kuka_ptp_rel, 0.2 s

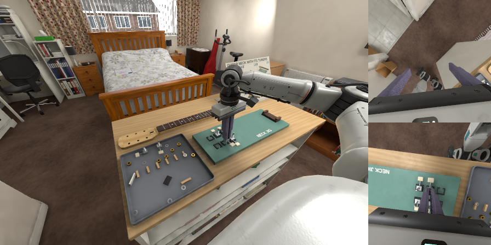R joints 84 76 -80 107 -91 102 -144, 384 -424 69, -11 -9 -99, 8 99 -10, 6. L joints 121 59 -103 99 -72 101 -92, 439 322 202, 0 0 -100, 74 -68 0, 128. Torso joints 365. Base. Camera 142 -46 466, 66 -42 -62, -54 -84 0

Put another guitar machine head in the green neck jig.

R: PTP_REL {A1 -0.59, A2 -0.24, A3 -0.26, A4 -0.29, A5 -0.46, A6 -0.80, A7 0.88}
R: GRIP(0.1)
